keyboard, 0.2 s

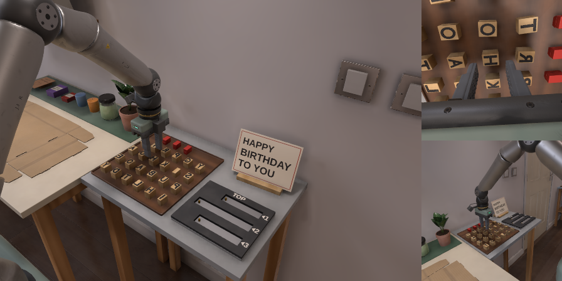R -168 583 820, 0 100 0, 58 0 81, 38. Base. Camera 645, 1 56 83, 100 -2 0

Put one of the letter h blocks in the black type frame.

> f3 e1
